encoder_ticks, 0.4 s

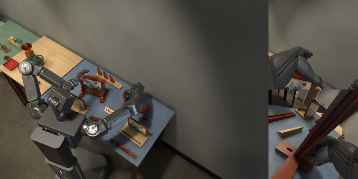R joints 97 39 -128 58 -26 69 87, 562 -257 880, -12 0 -99, -2 100 0, 7, tips 12 29 104, 19 48 105, 5 48 105, -8 36 47, -18 35 43. L joints 137 35 -106 142 -137 77 -12, 440 2 1208, 56 -68 -47, -83 -50 -26, 81, tips 13 10 103, 18 -89 104, 3 -89 105, -11 -90 102, -24 -88 86. Torso joints 691. Base. Camera -470 -631 2523, 57 17 -81, 34 -94 4
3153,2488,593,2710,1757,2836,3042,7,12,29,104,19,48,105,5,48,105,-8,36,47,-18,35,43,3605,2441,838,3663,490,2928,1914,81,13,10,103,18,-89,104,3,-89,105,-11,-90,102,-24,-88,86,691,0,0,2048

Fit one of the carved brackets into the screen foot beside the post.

3147,2495,596,2720,1759,2820,3039,0,14,48,97,17,36,101,4,39,100,-9,36,47,-18,34,43,3605,2441,838,3663,490,2928,1914,81,13,10,103,18,-89,104,3,-89,105,-11,-90,102,-24,-88,86,691,0,0,2048
